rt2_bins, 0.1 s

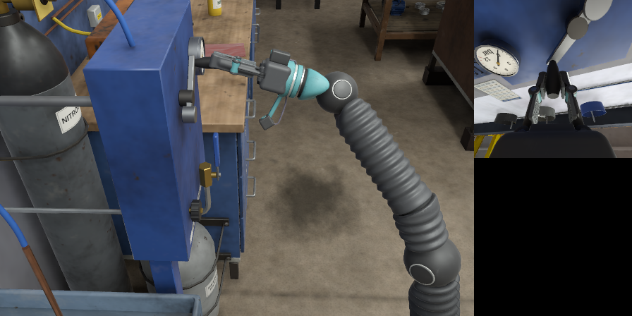R 618 -20 1360, 92 31 25, -38 88 29, 23. Camera 242 635 1711, 37 -70 -61, -89 -45 -3

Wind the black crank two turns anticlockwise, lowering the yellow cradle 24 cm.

0 124 137 133 103 115 128 254
